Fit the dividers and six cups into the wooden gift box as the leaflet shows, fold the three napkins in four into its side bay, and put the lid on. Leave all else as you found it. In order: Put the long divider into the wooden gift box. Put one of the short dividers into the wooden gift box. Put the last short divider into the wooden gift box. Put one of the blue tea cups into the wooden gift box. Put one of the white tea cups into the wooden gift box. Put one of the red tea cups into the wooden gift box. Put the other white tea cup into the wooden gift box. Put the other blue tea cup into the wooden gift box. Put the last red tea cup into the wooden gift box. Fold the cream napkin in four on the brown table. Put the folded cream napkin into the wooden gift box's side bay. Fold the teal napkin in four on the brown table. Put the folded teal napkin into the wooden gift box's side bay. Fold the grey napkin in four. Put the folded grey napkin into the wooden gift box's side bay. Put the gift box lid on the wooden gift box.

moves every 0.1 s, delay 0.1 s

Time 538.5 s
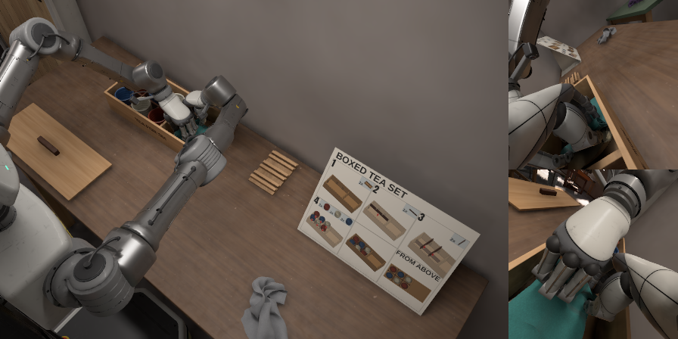C556 R439811511499600501421498562022t515531634i525570635m506570635r488570631e456738414 L427811495501600499421502561021t516468634i525431636m507431636r489430631e342708494

R499497496t499496500i500504500m500504500r500504500 L500497498t499504500i500497500m500497500r500497500
R499496496 L500497499t499504500i500496500m500496500r500496500
R500495497 L500496499e499506501
R500495497 L500495498m500498500e498505501
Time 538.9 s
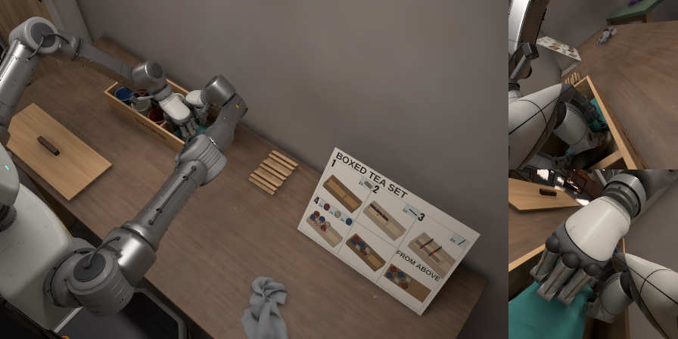C556 R439811510499600501421498562030t515528634i525574635m507574635r488575631e456737414 L427811495501600499421502561030t515472634i525426636m506426636r489426631e342708494

R499495497 L499495499e499504501
R499494497 L499494499
R499492497 L499493499
R499490497 L499490499
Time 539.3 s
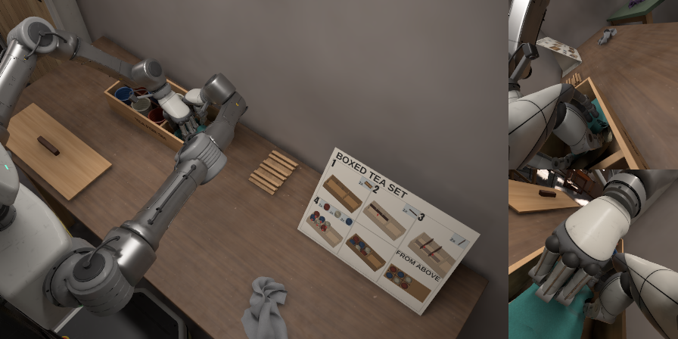C556 R439809511499600501421498562031t515527634i525574635m507575635r488575631e457735414 L426809495501600499421502561032t515473634i525425636m506425636r489425631e340708494

R498488498 L498489500
R498487498 L498488500
R498487498 L498487500
R498486498 L499486500
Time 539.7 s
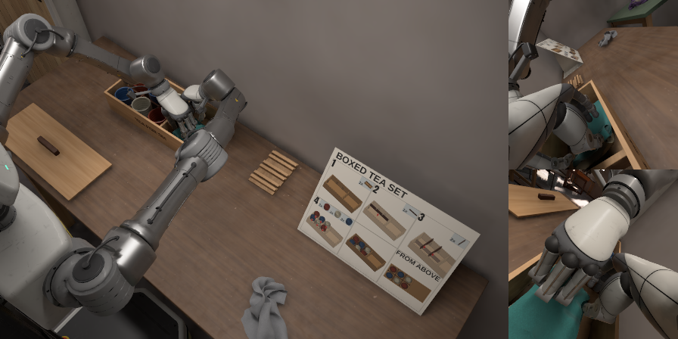C556 R438804511499600501421498562031t515527634i525574635m507575635r488575631e457731414 L426804495502600499421502561032t515473634i525425636m506425636r489425631e339704494

R499484497 L500484499
R501482496 L501482498e498496499
R502480496 L501480497e497498500
R502479495 L502479497e500493498
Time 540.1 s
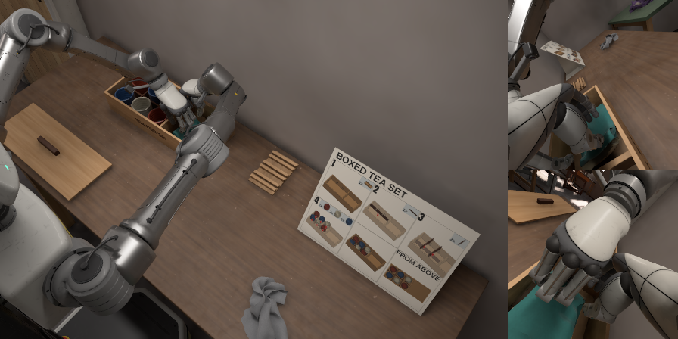C556 R438796511499600501421498562031t515527634i525574635m507575635r488575631e459726413 L426796495501600499421502561032t515473634i525425636m506425636r489425631e336701493

R503478495e501486499 L503478496
R503478494 L504478495
R503479494 L504479496
R504482495 L503482496
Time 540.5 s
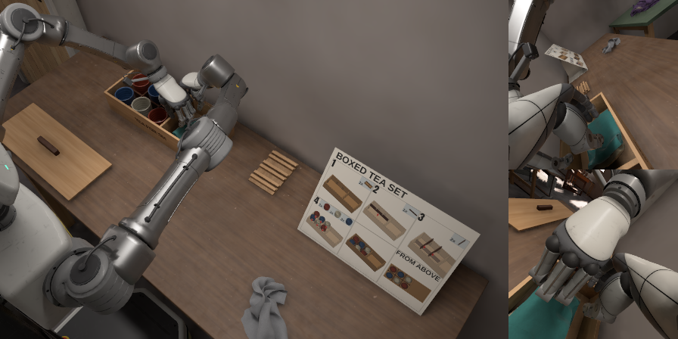C556 R439788510499600501421498562031t515527634i525574635m507575635r488575631e462717412 L427788494502600499421502561032t515473634i525425636m506425636r489425631e336694492

R503486496 L503486497
R502490496 L502491497
hold
L501498498
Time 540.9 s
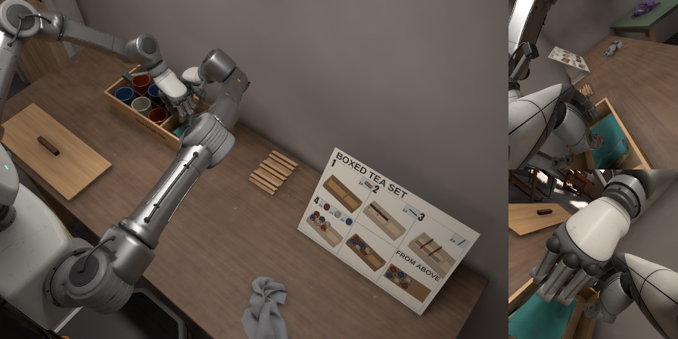C556 R440783509499600501421498562031t515527634i525574635m507575635r488575631e463714411 L428783493501600499421502561032t515473634i525425636m506425636r489425631e337692491

hold
hold
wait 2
R500499497
R500499496
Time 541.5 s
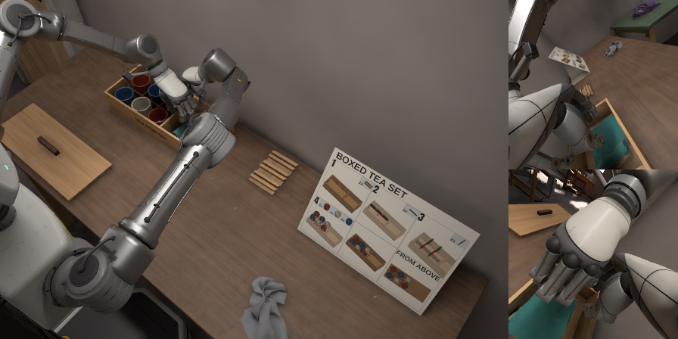C556 R440783509499600501421498562031t515527634i525574635m507575635r488575631e463714411 L428783493501600499421502561032t515473634i525425636m506425636r489425631e337692491

hold
hold
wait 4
L501498498
hold
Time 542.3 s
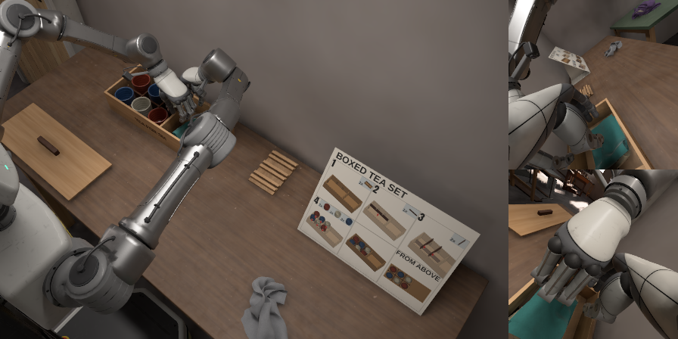C556 R440783509499600501421498562031t515527634i525574635m507575635r488575631e463714411 L428783493501600499421502561032t515473634i525425636m506425636r489425631e337692491

B499499500
B493494499
R500498497 B483486497
B472477495
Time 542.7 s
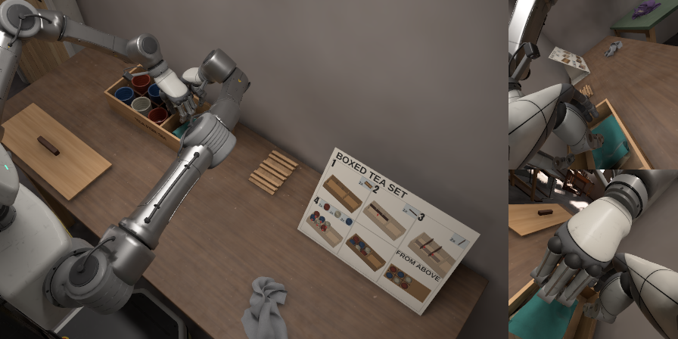C556 R441784507499600501421499562031t515527634i525574635m507575635r488575631e464713406 L429784491501600498421502562032t515473634i525425636m506425636r489425631e338692487

R501495492 B463470493
B457465492
L499499498 B454462492
B454462492
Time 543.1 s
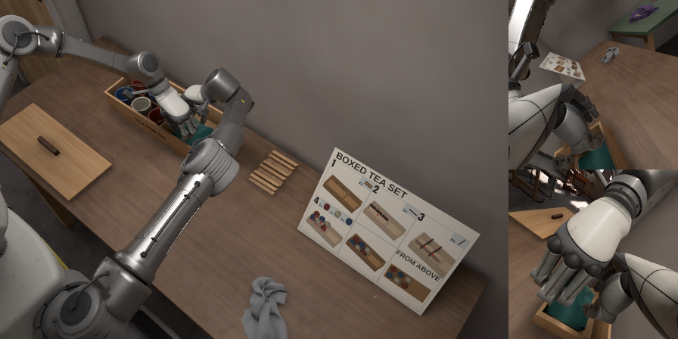C556 R445783478499600502423498564031t515527634i525574635m507575635r488575631e466713380 L433783463501600499423502564032t515473634i525425636m506425636r489425631e341692464

B457464492
B462468493
B469474495
B478482496
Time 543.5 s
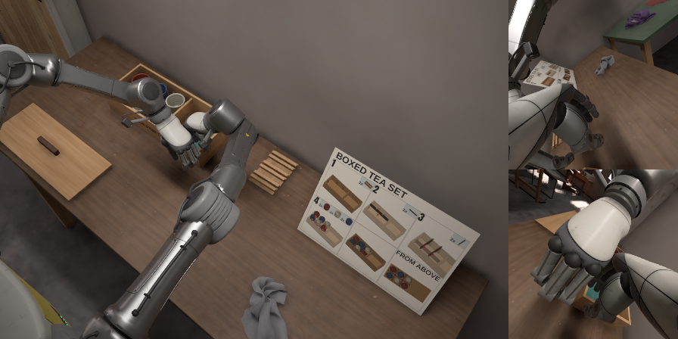C556 R448783457499600502424498565031t515527634i525574635m507575635r488575631e466714357 L435783442501600499424502565032t515473634i525425636m506425636r489425631e344692443

B489491498
hold
hold
hold
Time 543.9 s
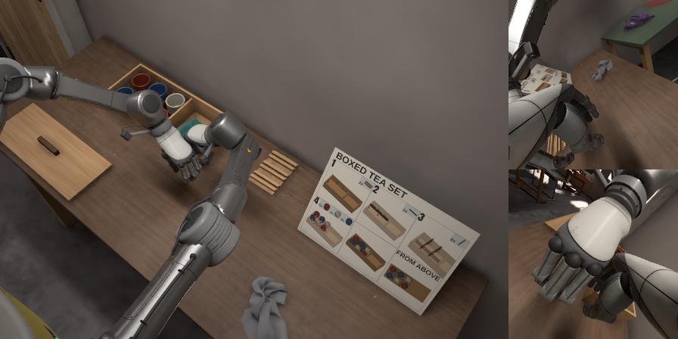C556 R449784451499600501424498566031t515527634i525574635m507575635r488575631e466714353 L436783437501600499424502565032t515473634i525425636m506425636r489425631e345692439

hold
hold
hold
hold
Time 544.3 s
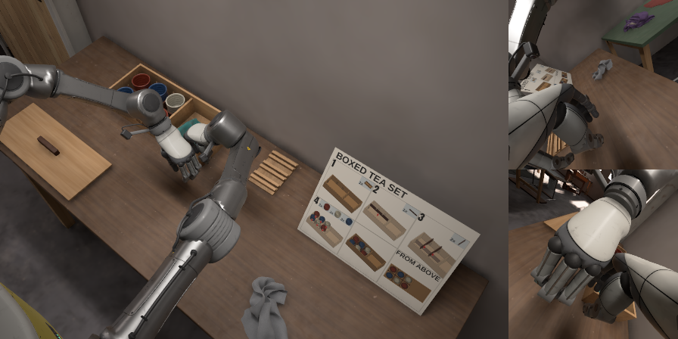C556 R449783451499600501424498565031t515527634i525574635m507575635r488575631e467713352 L436783436501600499424502565032t515473634i525425636m506425636r489425631e344692439

hold
hold
R505498493t500501500m500499500r500499500
R511498488t500502500i500499500r500498500
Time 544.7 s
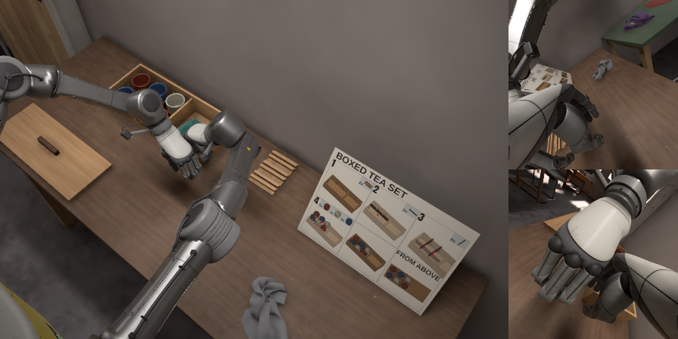C556 R449783451499600501424499565031t515527634i525574635m507574635r488575631e467713352 L436783437501600499424502565032t515473634i525425636m506425636r489425631e344692439

R518499482t500507499i500497499m500498499
R524499478t500501500i501500500m500499500
R528499476t500504499i500498499m500498499
R529499474t500498500i500501500m500499500
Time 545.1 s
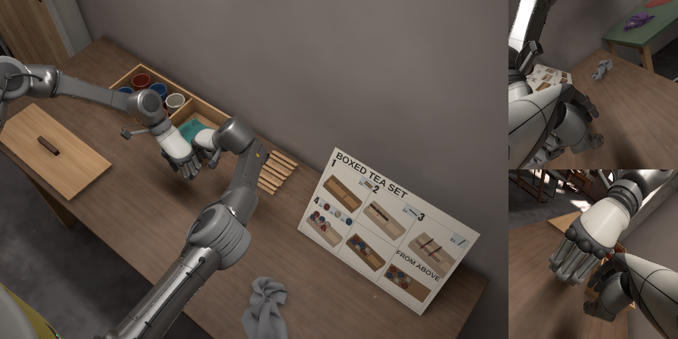C556 R458783444499600502424498565026t515531634i525573635m506573635r488573631e476710345 L436783437501600499424502565032t515473634i525425636m506425636r489425631e344692439

R528500472t500501500i499500500
R527500471t500506499i499498500m500499500
R525501469500504500500t501512497i499494499m500497499
R523502467500509501500t499497501i501500501m500500501
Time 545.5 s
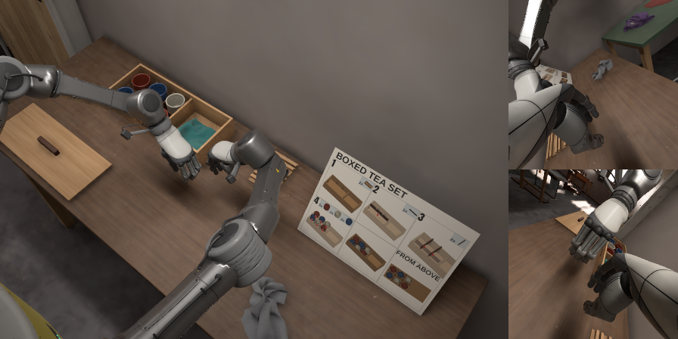C556 R470784433499600502425498566021t516535633i524571635m506571635r488573631e486707333 L436783437501600499424502565032t515473634i525425636m506425636r489425631e344692439

R520503466500511501500i501502501m500501501
R518503465500511500500
R517503464500511500500m500501500
R517504464500511501500
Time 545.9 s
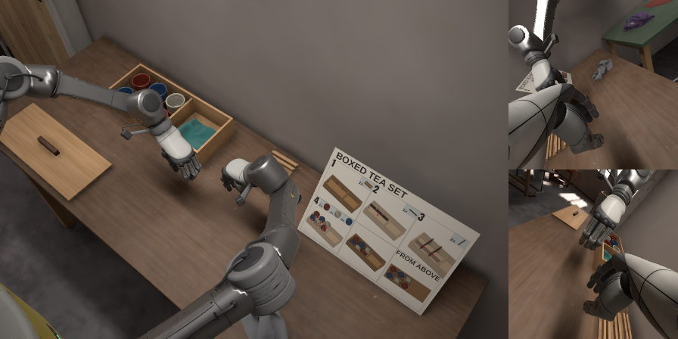C556 R478785418499600503437497578026t515530634i525572635m506572636r488573631e496701317 L436783436501600499424502565032t515473634i525425636m506425636r489425631e344692439

R518504465500510501500t500499500
R518504464500510501500
R517504464501511501500
R517504465501511500500
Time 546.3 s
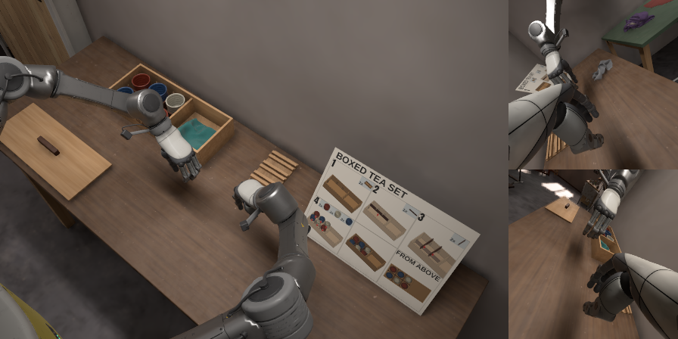C556 R487788401498600504452495588027t515529634i525572635m506572635r488573631e502699301 L436783437501600499424502565032t515473634i525425636m506425636r489425631e344692439

R517504465500511500500
R517504465500510501500
R517505465500510501500
R517506465500511500500
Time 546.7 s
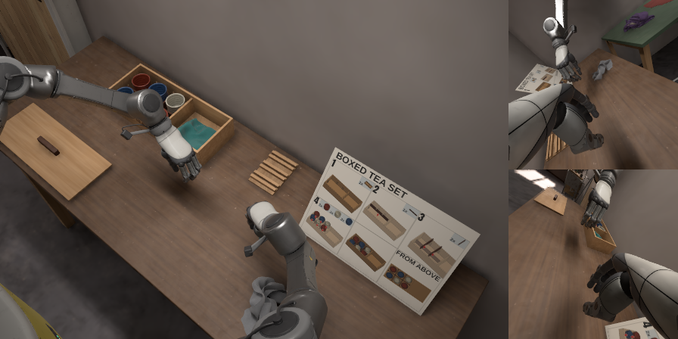C556 R495790386498600505467495594027t515529634i525572635m506572635r488573631e504697285 L436783436501600499424502565032t515473634i525425636m506425636r489425631e344692439

R515508467500511500500
R514512467500512500500
R513516468500512500500
R512520470499513500500
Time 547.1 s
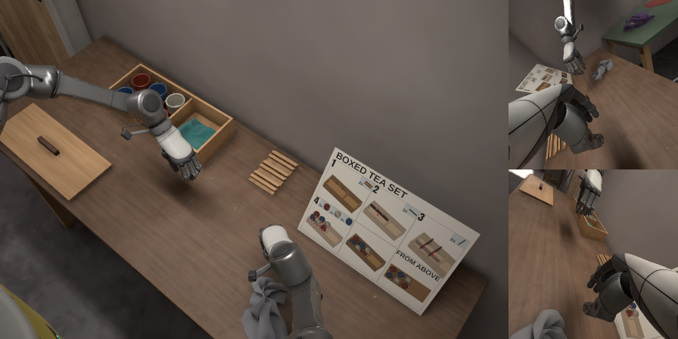C556 R501794373499600506483494598027t515529634i525572635m506572635r488573631e505698272 L436783436501600499424502565032t515473634i525425636m506425636r489425631e344692439

R510520472499512500500
R509518475500511500500
R506514480500509500500
R504509486500506500500
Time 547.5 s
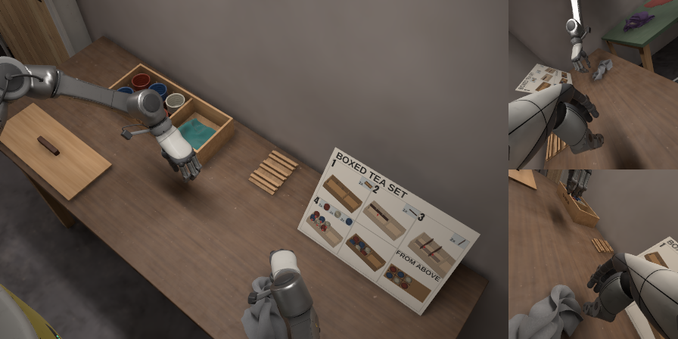C556 R506803362500600506500494600027t515529634i525572635m506572635r488573631e506701265 L436783436501600499424502565032t515473634i525425636m506425636r489425631e344692439

R502504493500503500500
R500501498
hold
hold
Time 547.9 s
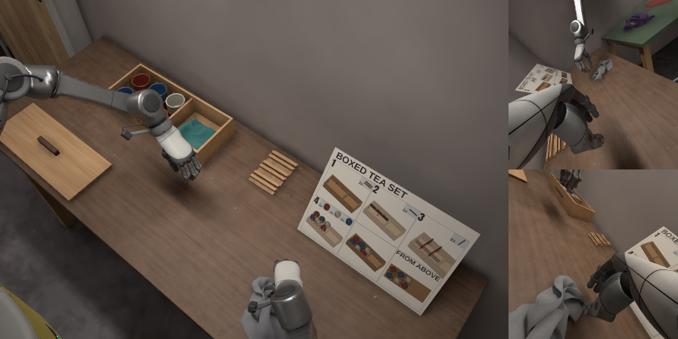C556 R507805359500600506504494600027t515529634i525572635m507572635r488573631e506702263 L436783436501600499424502565032t515473634i525425636m506425636r489425631e344692439

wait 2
R499498501
hold
R498499501
R498499500
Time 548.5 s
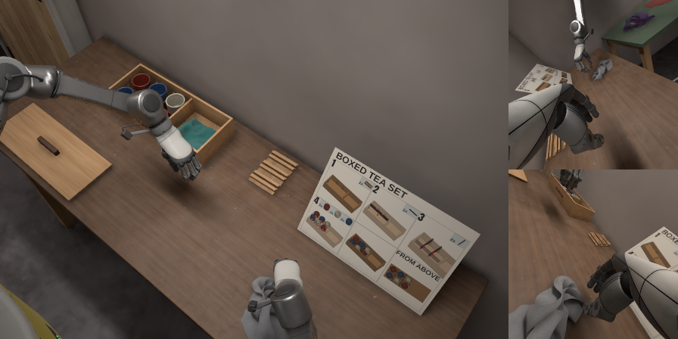C556 R507805359500600506504494600027t515529634i525572635m506572635r488573631e506702264 L436783436501600499424502565032t515473634i525425636m506425636r489425631e344692439

hold
hold
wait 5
R499501499t501503500i500497500m500497500r500497500
R499503499t500505499m500499499r500496500
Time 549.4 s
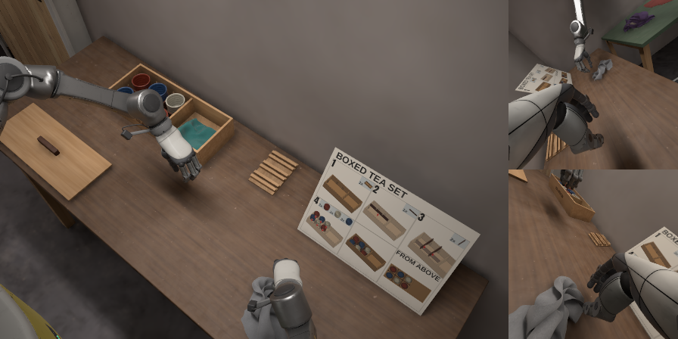C556 R507805359500600506504494600026t515530634i525572635m506572635r488572631e506702264 L436783436501600499424502565032t515473634i525425636m506425636r489425631e344692439

R500505498t500502500i500499500m500499500r500499500
R500507498t500502500i500499500m500499500r500499500
R500509498t500506499i499496499m500497500
R500510497t500501500i500499500m500498500
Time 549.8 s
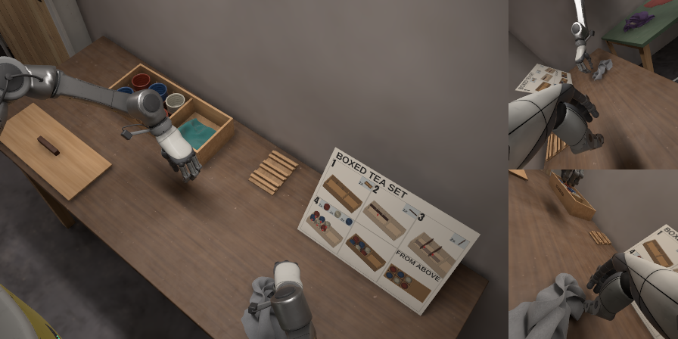C556 R507809359500600506504494600016t516535634i524567635m506569635r488570631e507705263 L436783436501600499424502565032t515473634i525425636m506425636r489425631e344692439

R499510498t500499500
R499510499
R499510499t500498500
R499509499
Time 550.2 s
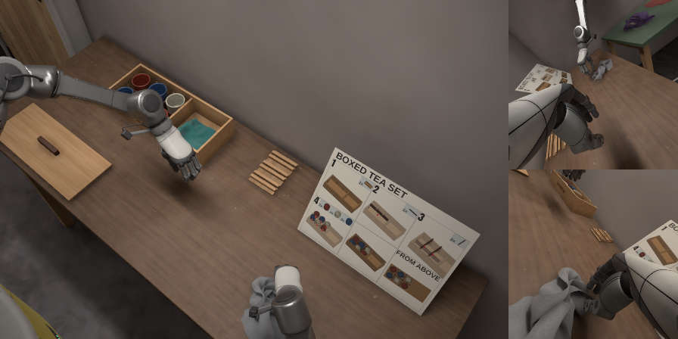C556 R507814358500600505504495600019t516533634i525569635m506569635r488570631e507710263 L436783436501600499424502565032t515473634i525425636m506425636r489425631e344692439

R498506500
R498504500
hold
hold
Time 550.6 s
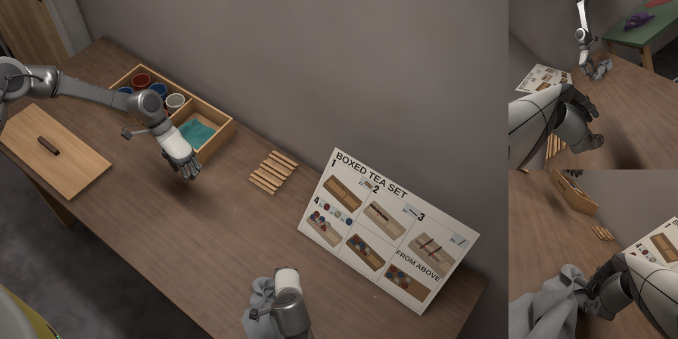C556 R507816358500600506504494600020t516533634i525569635m506569635r488570631e508712263 L436783436501600499424502565032t515473634i525425636m506425636r489425631e344692439

hold
R499499500t500501500i500498500m500498500r500498500
R499499501t501504500i500496500m500496500r500495500
Ri500495500m500496500
R498500501t501504500i500495500m500495500r500495500
R498500502t500503500i500496500m500496500r500496500
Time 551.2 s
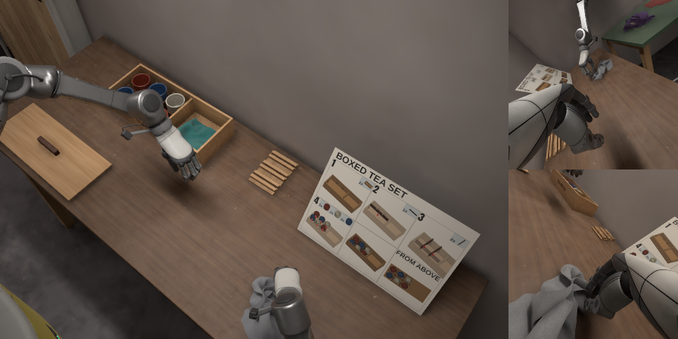C556 R507816359500600506504494600011t516537634i525564636m506564635r488564631e508712263 L436783436501600499424502565032t515473634i525425636m506425636r489425631e344692439

Rt500503501
Rt500501500i500498500r500497500
Rt500506498i499495498m500498499r500494500
Rt500502500i500497500m500497500r500497500
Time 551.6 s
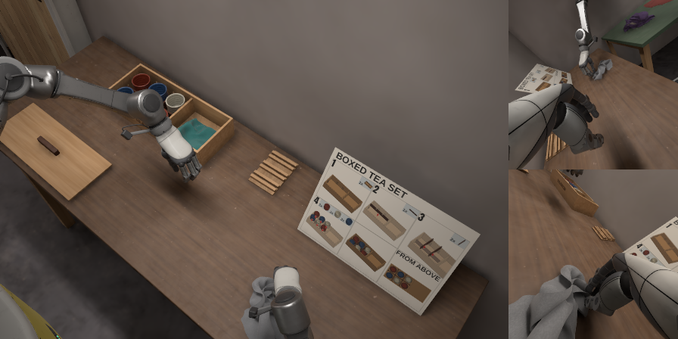C556 R507817359500600506504494600002t517541633i524558635m506560635r488558632e508712264 L436783436501600499424502565032t515473634i525425636m506425636r489425631e344692439

Rt500503500i500496500m500495500r500496500
Rt500501501r500495500
Rt501503500i500495500m500495500r500495500
Rt501504500i500495499m500495500r500496500
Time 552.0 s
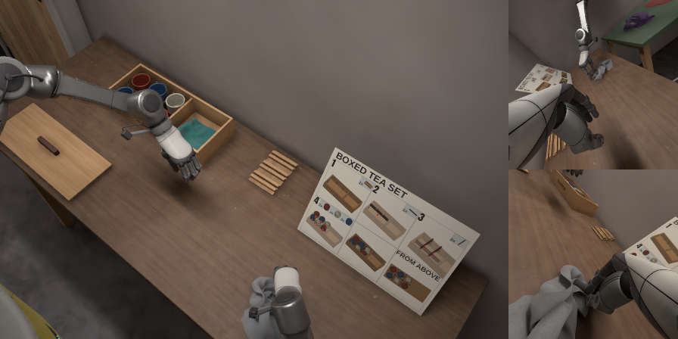C556 R507817359500600506504494600000t517543634i525556636m506556635r488554632e508712264 L436783436501600499424502565032t515473634i525425636m506425636r489425631e344692439

Rt501504500i500495499m500495500
Rt501505500
Rt501506500
Ri499498499
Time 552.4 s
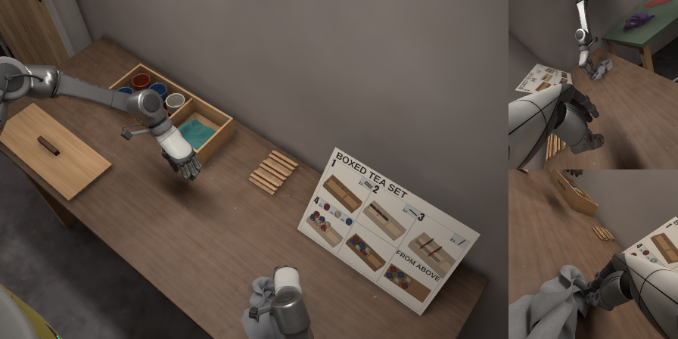C556 R507817359500600506504494600000t517544636i526554636m507553636r488552632e508712264 L436783436501600499424502565032t515473634i525425636m506425636r489425631e344692439

Rt501510497i498494498m500496498
Rt502516494i497491496m499495497
Rt502519493i497490496m499494497
R499498500t502518493 Lt500501500i500499500m500499500r500499500
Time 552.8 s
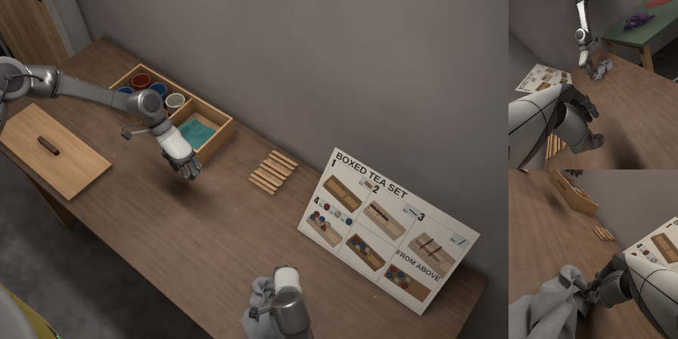C556 R507817359500600506504494600000t518546635i525554636m506552636r488552632e508712264 L436783436501600499424502565032t515473634i525425636m506425636r489425631e344692439

R499495500t502517494 L499499499499498500500t499505500i500495500m500495500r500495500
R498491499500501500500t502517494 L498499499498496500500t499508500i500492500m500492500r500492500
R497487499t502517494 L498499498497494499500t498510500i500490500m500490500r500490500
R497483499501501499500t502517494 L497498498496492499500
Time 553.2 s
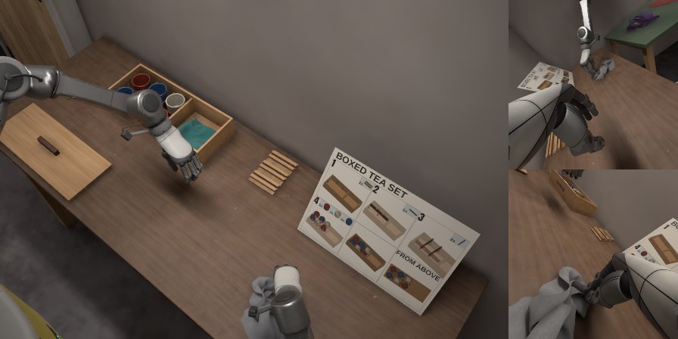C556 R507812359500600506505494600000t518546635i526554636m506552636r488552632e507709264 L436783436502600495420504560050t513482634i525416636m506416636r489415631e343692439

R497479499501502499500t502517494 L497498497496490499500
R496478499501502500500t502517494 L498498497495489499500
R496478500501502500500t500500499i499501500m500503500r500504500 L498499497495489499500
R495479500501503500500 L498499497495489499500
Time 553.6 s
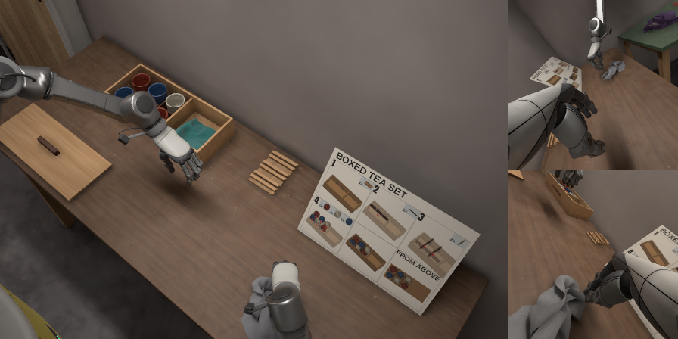C556 R506805359501600508508492599000t518545635i525554636m506552636r488552632e506702262 L436783435504599489412508547054t513485634i525414636m506414636r489413631e339693440

R494479501501504500500 L498499497495489499500
R493479502502504500500t501504499i500498499m500500499 L498499498495489499500
R493479502502504499500 L498498498495489499500
R493479501502504499500t501505499 L498498497495489499500
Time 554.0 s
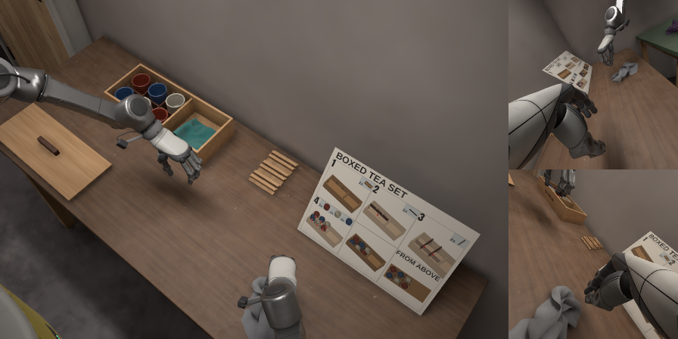C556 R503796360502599510514489598000t518545635i525556636m506554635r488556632e504694261 L436782433507598483406512531055t513485634i525414636m506414636r489413631e334694441

R493479501502504500500t500504499 L497498497495489499500
R493479502502504500500 L497499497495490499500
R493479502502504499500 L498499497495490499500
R493479502502505499500 L498499497495489499500
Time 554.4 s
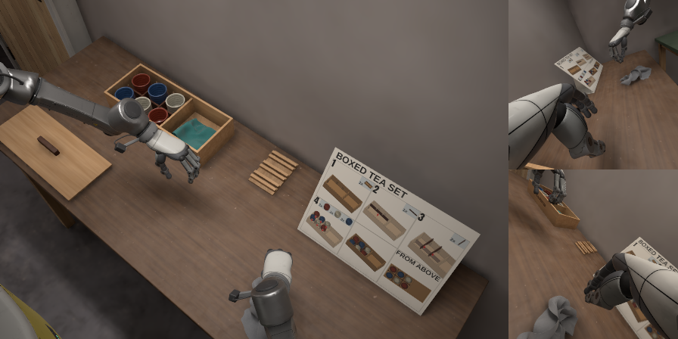C556 R501787361503599514520486597000t518546635i526556636m506554635r488556632e501688260 L435782432511597476402515514055t513485634i525414636m506414636r489413631e330695442

R493479503502505500500e496489499 L498498497496489499500
R493480504502504500500e497493498 L498498497496489499500
R493480504502504499500e497494498 L498499496495489499500
R493480505502504499500e497495499 L498499497495489499500
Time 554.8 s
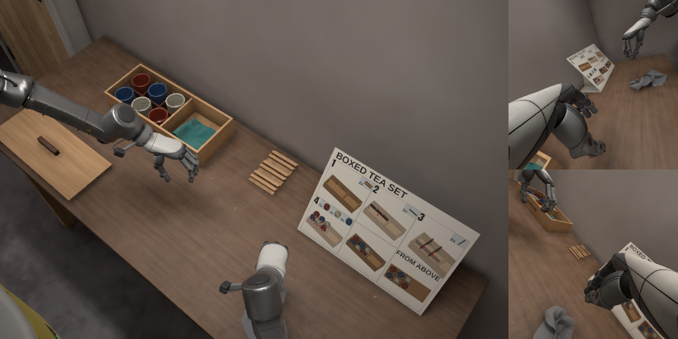C556 R498777363505598517527483595000t518546635i526556636m506554635r488556632e499684258 L435782431517594471401516494055t513485634i525414636m506414636r489413631e325697442

R493480506502504499500e498495501 L498498497495489499500
R493481507502505499500e499496502 L498499497495490499500
R493481508502505499500e500498503 L498499497494490497500
R493482509502504499500e500498504 L498499498494490496500
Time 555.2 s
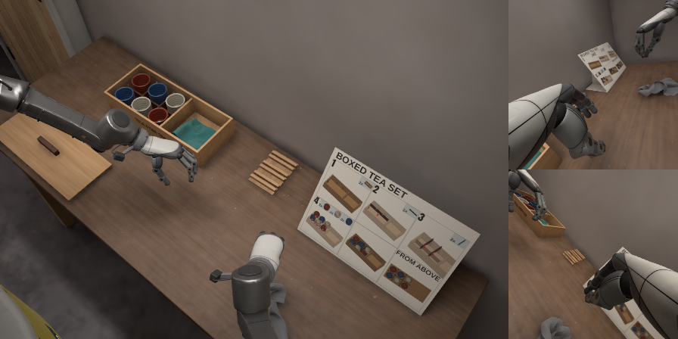C556 R496770366507598519533480592000t518546635i526556636m506554635r488556632e498682257 L435781430523592467404517479055t513485634i525414636m506414636r489413631e320701443

R494481509502504499500e500499505 L498500498494491495500
R494481509501505499500e501499506 L499500498493492495500
R494482510501505499500e502500507 L499499497493491495500
R493482510502504499500e501501508 L499499498493491495500
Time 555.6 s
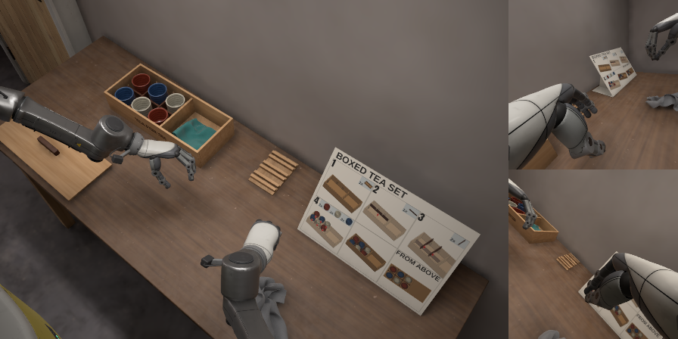C556 R494762370509598520539478589000t518546635i526556636m506554635r488556632e498681259 L435781429534586462409520465055t513485634i525414636m506414636r489413631e313711445

R493482509502504499500e501501508 L499500498494491495500
R494481509502505499500e501500509 L499500497494491495500
R494482510502505499500 L499500497493491495500
R493482510502504499500 L499500497493491495500
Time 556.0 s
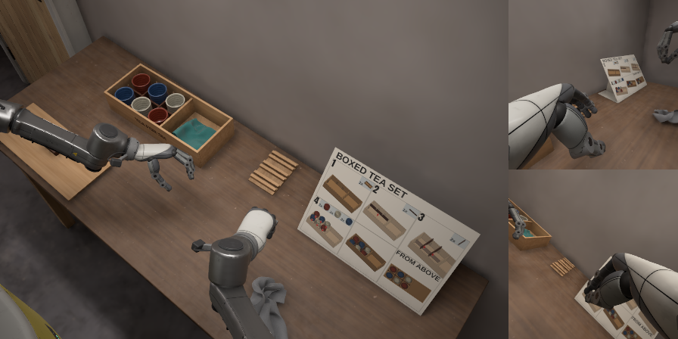C556 R491755375511597522545475586000t518546635i526556636m506554635r488556632e498681261 L435781428545580459416522451055t513485634i525414636m506414636r489413631e307723444

R493482510502504499500t500502499i499498499 L500500497493491495500
R493482511502504498500 L500500497493491496500
R494483511502505498500 L499500497493491496500
R493483511502505499500t501504499i499497499 L499500497494491495500
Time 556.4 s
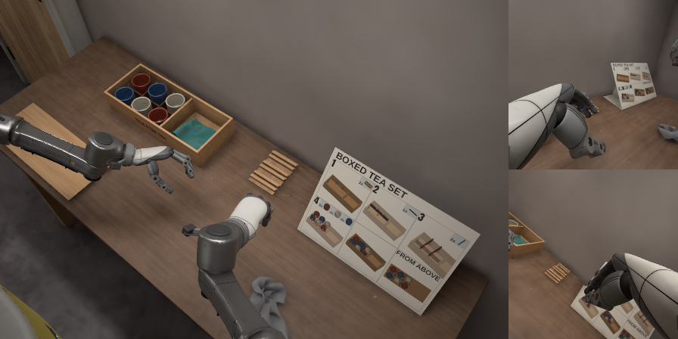C556 R489747380515596524550472582000t518545635i525556636m506554635r488556632e497676267 L436781427555572458425521437055t513485634i525414636m506413636r489413631e303734443

R492483511502504499500 L499499496494491495500
R492484512502504498500 L499499497493491495500
R493484512502504498500e493487519 L500500497493491495500
R493485512502504499500t501503499 L500500496494491495500
